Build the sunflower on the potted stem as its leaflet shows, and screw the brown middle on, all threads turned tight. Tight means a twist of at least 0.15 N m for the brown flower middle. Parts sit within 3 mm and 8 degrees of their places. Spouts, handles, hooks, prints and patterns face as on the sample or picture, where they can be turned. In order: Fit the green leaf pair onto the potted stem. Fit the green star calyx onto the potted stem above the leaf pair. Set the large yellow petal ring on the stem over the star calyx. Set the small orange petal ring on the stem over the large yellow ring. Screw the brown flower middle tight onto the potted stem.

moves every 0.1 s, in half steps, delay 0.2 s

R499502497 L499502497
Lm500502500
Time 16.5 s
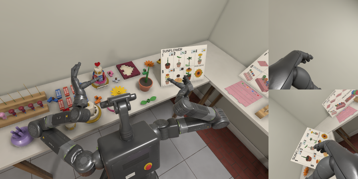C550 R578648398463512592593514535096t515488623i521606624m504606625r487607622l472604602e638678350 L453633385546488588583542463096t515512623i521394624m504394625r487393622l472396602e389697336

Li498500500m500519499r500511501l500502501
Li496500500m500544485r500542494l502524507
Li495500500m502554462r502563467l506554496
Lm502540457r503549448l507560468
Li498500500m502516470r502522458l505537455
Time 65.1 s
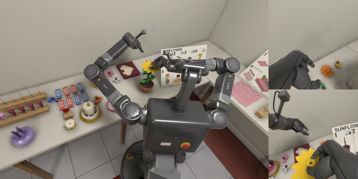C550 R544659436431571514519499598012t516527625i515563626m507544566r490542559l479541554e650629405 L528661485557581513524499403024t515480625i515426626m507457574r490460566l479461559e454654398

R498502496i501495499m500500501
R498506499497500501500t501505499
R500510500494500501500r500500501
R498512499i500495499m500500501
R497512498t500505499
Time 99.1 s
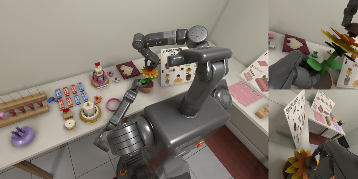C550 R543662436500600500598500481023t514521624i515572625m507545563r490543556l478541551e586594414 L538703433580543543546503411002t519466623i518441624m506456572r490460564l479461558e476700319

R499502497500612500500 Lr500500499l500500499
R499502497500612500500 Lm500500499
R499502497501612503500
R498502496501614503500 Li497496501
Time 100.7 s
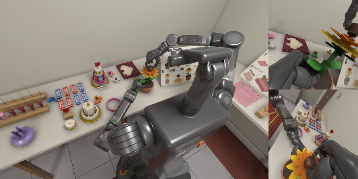C550 R543662436500600500401500488023t515520624i515572625m507545562r490543556l478541551e634593411 L538703433580543543546503411002t520466624i518440624m507456573r490460565l479461558e476700319

hold
R497500498501496498500t501506499i500495499
R497500498501490498500t499500500i500499500
R498502496500472500500t500499500i500501500
R499502497500452500500t500499500i501502500
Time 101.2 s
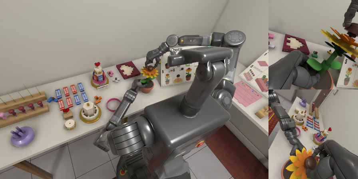C550 R543662436500600500401500488024t515520624i515572625m507545562r490543556l478541550e633593411 L538703433580543543546503411002t520466624i518440624m507456573r490460565l479461558e476700319

R500502500500422500500t500499500i500503500
R498502499500398500500t499498500i500503500
R497502498500384500500t500497500i500503500
R497502498500380500500t500498500m500499505r500500503l501499503
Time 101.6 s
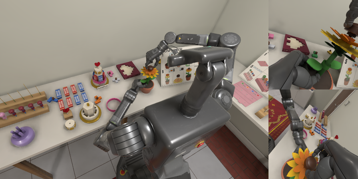C550 R543661436500600501413500450028t515518625i515575625m507545562r490543556l478541550e627601417 L538703433580543543546503411002t520466624i518440624m507456573r490460565l479461558e476700319

R499502497500380500500m500498507r500499504
R499502497499380497500m500498507r500498507l501498506
R499502497501380498500m500500506r500499504l500499503
R498502496501380498500m500500505r500500503e410504496
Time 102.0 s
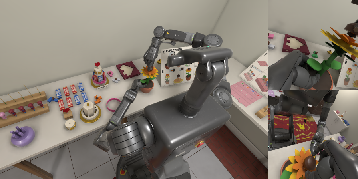C550 R543661436499600500476500403030t515515625i515577625m507543568r490542559l478540553e607606421 L538703433580543543546503411002t520466624i518440624m507456573r490460565l479461558e476700319

R499504497501382498500r500500502l500500502e419478486
R498502499502380497500e430464479
R498500499502380497500r500500502e447456475 Lt495504500
R498500499501382498500r500500502l501500502e474458478 Lm500500501
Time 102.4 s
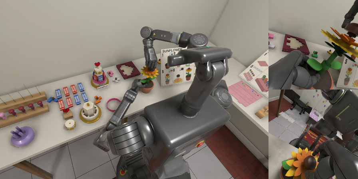C550 R543662436499600500554500416030t515515625i515577625m507543574r490541564l478539557e590602419 L538703433580543543546503411002t520466624i518440624m507456573r490460565l479461558e476700319

R501500498501380498500
R501502498500380500500r500499501 Lt496500500i498499500m500501500
R498502499500382500500e535476497 Lt496496499i498503499m500500497r500499498l500499498
R498502499500380500500 Lt497493498i499506498r500500497l500500497
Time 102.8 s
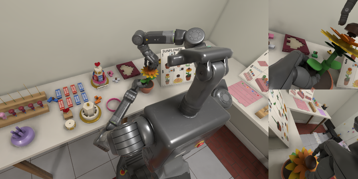C550 R543662436500600500598500482030t515515625i515577625m507543574r490541566l479539559e586594415 L538703433580543543546503411003t519466623i518440624m506456573r490460565l479461558e476700319

R498500499501380498500 Lt497493498i499507498m500500497r500500497
R499500497500382500500 Lm500500497r500500497l500500498
R499500497500382500500 Lm500500497r500500497l501499498
R498502496500382500500 Lt497500500i499504499m500500497l501499498
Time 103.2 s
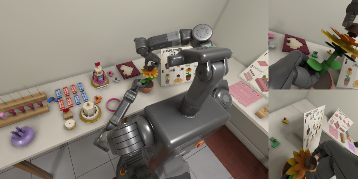C550 R543662436500600500580500559030t515515625i515577625m507543574r490540566l479539559e596588414 L538703434580543543546503411000t519461622i518442623m507456570r490460562l479461556e476700319

R498502496500382500500 Lt497501501i499503500m500500497r500499497l500499498
R498502496500382500500 Lt497502501i499502500m500500497l500500498
R498500499500382500500 Lt496503501i498501500l500499498
R500500500500384500500 Lt497505501i498499500m500499499r499499500l500499500
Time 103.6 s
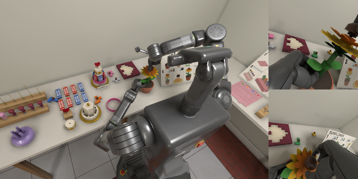C550 R543662436500600500513500599030t515515625i515577625m507543574r490540566l479539559e616590414 L538703434579543543546503411000t519460622i518442624m507456566r491459558l479459553e476700319

R500502500500392500500e612550484 Lt496507502i497498501m500500501r499499501l500500501
R498502499500400500500 Li497497501m500500503r500500502l500501503
R498500499501410503500 Lt496507502m500501504r500501503
R499500502499426502500 Lm500500504r500501503l501501503
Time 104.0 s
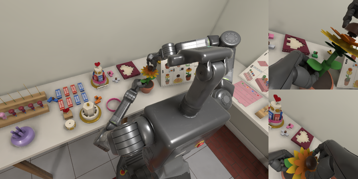C550 R543662436501600500440501580030t515515625i515577625m507543574r490540566l479539559e635597412 L538703433579543543546503411000t519461622i518441624m507456565r490458558l478459553e476700319

R499502502499448502500 Lt496506501i498497501m500500503r500500503
R497502501500474500500 Lt496506501m500500503r500500502l500500502
Lr500500502
Lt496504501l500500501
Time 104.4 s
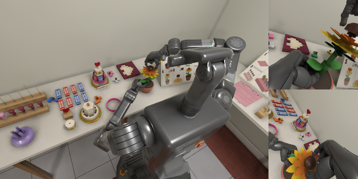C550 R543661436500600500411500545030t515515625i515577625m507543574r490540566l479539559e640602412 L538703433580543543546503411000t519463623i518441624m507456570r490459562l479460556e476700319

Lt496502501i498500501
Lt496500500i498501500m500500498r500500498l501500498
Lm500500497r500500497
R498504496 Lt496501500i498499500m500500497
R498506496 Lt496503501i498498501
hold
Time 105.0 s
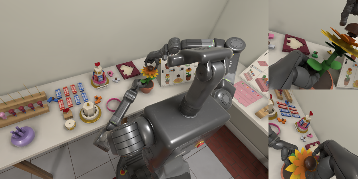C550 R543662436500600500410500544030t515515625i515577625m507543574r490540566l479539559e640602412 L538703433580543543546503411000t519464623i518441624m507456569r490459561l479460555e476700319

Lm500500501r500500501
Ll500500501
Lt496504501i498497501m500500502
Rt500503500i500497500 Lt496505501m500500502r500500501l500500502
R499500497500502500500t500506500i500495500 Li497496501m500500502r500500502
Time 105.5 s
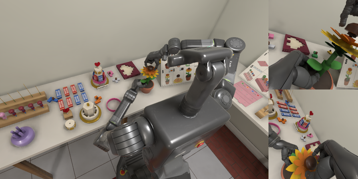C550 R543662436500600500410500544030t515515625i515577625m507543574r490540566l479539559e640602412 L538703433580543543546503411000t519464623i518441624m507457570r490459562l479460556e476700319

R500500496500506500500i500495500 Lm500500502
R500500496500514500500t500505500i500495500e510498495 Ll500500501
R498502496500526500500t500501500i500497500 Lm500500501r500500501
R497502498500548500500t501505499i501492499m500500499r500500499l500500499 Lm500500501
R498502496500570500500t501510498i501488497m500500497r500500497l500500497
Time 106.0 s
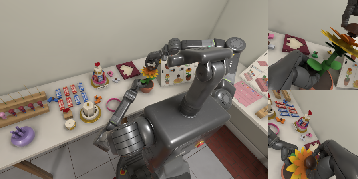C550 R543662436500600500413500550023t515520625i515574626m507543574r490540566l479539559e639600411 L538703433580543543546503411001t519465623i518441624m507457572r490459564l478460558e476699319

R498502496500592500500t501511498i501488497e461498516 Ll501501501
R498502496500606500500m500500497r500500497l501500497 Lr500500501
R497502498500614500500m500500497r500500497
R497500498500616500500t502509498m500500497r500500497l501501498
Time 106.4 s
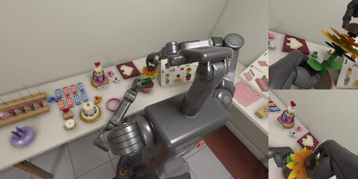C550 R543662436500600500448500586022t514521624i515573625m507543571r490540563l479539557e630597414 L538703433580543543546503411001t519465623i518441624m507457573r490459564l479461558e476700319

R497500498500618500500m500500497r500500497l500500498e401480510 Lm500500501
R499500497500618500500e402478501
R499500497499618497500t502510498m500500497r500501497l500500498
R498500496499616497500
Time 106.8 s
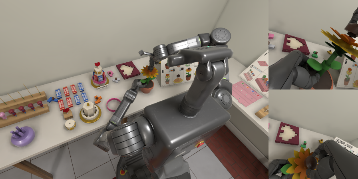C550 R543662436499600500524500597022t515521624i515573625m507543567r490540560l479540554e608591416 L538703433580543543546503411001t519465623i518441624m507457573r490459565l479461559e476700319

R497500498500616500500m500500497l500501498e430508498
R499500497500614500500m500501498r499501499e438494489
R499500497500616500500
R497500498500614500500e465522503
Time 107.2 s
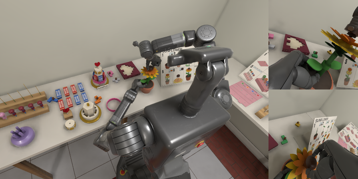C550 R543662436500600500586500551022t515521624i515573625m507543564r491541557l479540552e591590414 L538703433580543543546503411001t519465623i518441624m507457573r490459565l479461559e476700319

R498500499500614500500t500510498m500501499r500501499l500501499
R498500499500614500500
R499500497500616500500 Lm500500499
R499500497500614500500
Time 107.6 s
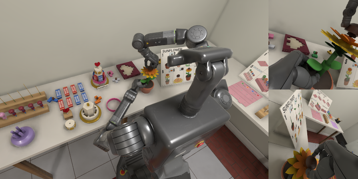C550 R543662436500600500594500466023t515521624i515573625m507545563r490542556l478541551e585594415 L538703433580543543546503411001t519465623i518441624m507457573r490459565l479461559e476700319

R499500497502614501500
R499500497502616501500
R499500497500616500500
R499500497500614500500 Lr500500499
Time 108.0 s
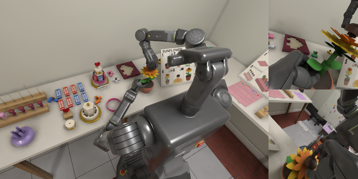C550 R543662436500600501551500414023t515521624i515572625m507545563r490542556l478541551e592598418 L538703433580543543546503411001t519465623i518441624m507457573r490459565l479461559e476700319

R499500497500616500500
R499500497500616500500e612508501
R499500497499616502500
R499498497502614501500e616512487
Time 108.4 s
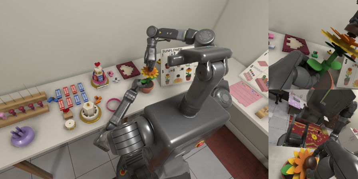C550 R543662436501600500475501403023t515521624i515572625m507545563r490542556l478541551e609597418 L538703433580543543546503411001t519465623i518441624m507457573r490459564l479461559e476700319

R499500497502616501500e610508478
R499500497502612501500e597508475
R499498497502594501500e575506477
R498498496502570501500
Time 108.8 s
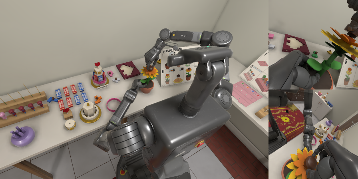C550 R543662436501600500414501449023t514521624i515572625m507545563r490542556l478541551e629596414 L538703433580542543546503411001t519465623i518441624m507457573r490459564l479461559e476700319

R497498498502540501500
Ll500499499
hold
hold
